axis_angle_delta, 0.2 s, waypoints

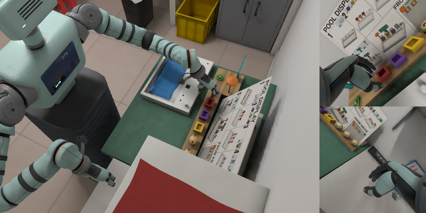R 424 -263 151, 0 0 -100, 100 0 0, 24, tips 12 21 104, 18 58 105, 4 58 105. L 608 254 88, 0 0 -100, -100 -2 0, 36, tips 13 -15 104, 18 -64 105, 3 -64 106. Base. Camera 755 -372 1056, -27 43 -86, 90 44 -6

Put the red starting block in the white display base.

right position: 0.0 0.0 0.0; rotation: 0.21 -0.92 0.34 0.1; gripper: 2.5; thumb: 0.1 -0.1 0.0; index: 0.0 0.0 0.0; middle: 0.0 0.0 0.1
left position: 1.6 -0.2 -1.4; rotation: -0.74 -0.14 0.66 0.6; gripper: 4.9; thumb: 0.0 0.7 0.0; index: 0.0 -0.6 0.0; middle: 0.0 -0.6 0.0
base: 0.0 0.0 0.0
